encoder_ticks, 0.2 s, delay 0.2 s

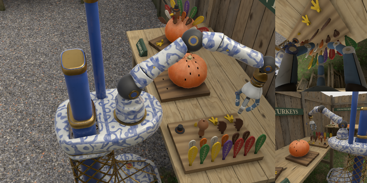R joints -9 50 -41 68 26 82 46, 571 -125 237, -19 0 -98, 26 -96 -5, 42, tips 0 -28 146, 25 14 147, -25 14 147. Torso joints 515. Base. Camera -123 -958 1230, 16 72 -68, 98 -22 0
1947,2616,1585,2824,2344,2984,2566,42,0,-28,146,25,14,147,-25,14,147,515,0,0,2048

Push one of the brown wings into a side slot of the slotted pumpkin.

1968,2739,1588,2679,2403,3013,2775,41,0,-29,146,25,14,146,-25,14,146,515,0,0,2048
